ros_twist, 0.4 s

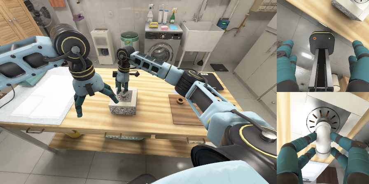R 570 -147 148, 4 23 -97, -98 19 1, 20, tips 18 -17 130, 19 20 131, -19 22 131, -19 -21 131. L 411 -13 277, 0 0 -100, 0 -100 0, 112, tips 19 66 131, 19 -66 131, -19 -66 131, -19 66 131. Base. Camera 125 -37 593, 62 -32 -72, -46 -89 0

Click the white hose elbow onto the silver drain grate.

right_twist: {linear: {x: -0.003, y: -0.001, z: -0.025}, angular: {x: 0.00, y: 0.00, z: 0.00}}
right_gripper: {position: 0.006}
right_thumb: {thumb_x: 0.000, thumb_y: 0.000, thumb_z: 0.000}
right_index: {index_x: 0.000, index_y: 0.000, index_z: 0.000}
right_middle: {middle_x: 0.000, middle_y: 0.000, middle_z: 0.000}
right_ring: {ring_x: 0.000, ring_y: 0.000, ring_z: 0.000}
left_twist: {linear: {x: 0.000, y: 0.000, z: 0.000}, angular: {x: 0.00, y: 0.00, z: 0.00}}
left_gripper: {position: 0.112}
left_thumb: {thumb_x: 0.000, thumb_y: 0.000, thumb_z: 0.000}
left_index: {index_x: 0.000, index_y: 0.000, index_z: 0.000}
left_middle: {middle_x: 0.000, middle_y: 0.000, middle_z: 0.000}
left_ring: {ring_x: 0.000, ring_y: 0.000, ring_z: 0.000}
cmd_vel: {linear: {x: 0.000, y: 0.000}, angular: {z: 0.000}}
